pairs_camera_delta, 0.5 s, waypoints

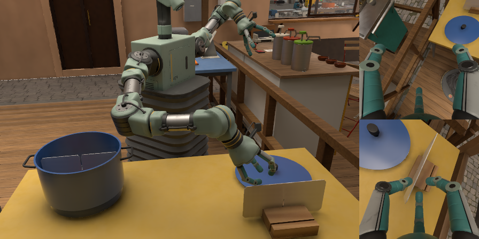R 253 165 887, 63 68 37, 11 40 -91, 33, tips 0 -25 146, 21 12 146, -21 13 147. L 387 -365 1424, 54 84 -11, -54 24 -81, 142, tips 0 82 147, 71 -41 147, -71 -41 147. Base. Camera 694, -3 -91 -41

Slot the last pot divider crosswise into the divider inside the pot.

R: position x=+51 y=+56 z=+32 rotation rx=+0.1 ry=+0.0 rz=-0.3 grip=-1 thumb thumb_x=+0 thumb_y=+0 thumb_z=+1 index index_x=+0 index_y=+0 index_z=+0 middle middle_x=+0 middle_y=+0 middle_z=+0 | L: position x=+0 y=+0 z=+0 | base forward=+0 left=+0 turn_left=+0.0
